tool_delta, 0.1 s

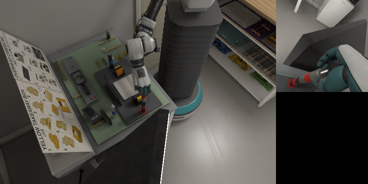R 23 876 558, -1 100 0, 31 1 -95, 28, tips 15 25 125, 24 68 125, 6 68 125, -10 41 62, -22 40 55. Base. Camera 1948, -1 85 53, 100 1 0

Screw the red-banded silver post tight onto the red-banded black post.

R499499500499501439498t500503500i500499500m500498501r500500504l501499503 B500500500
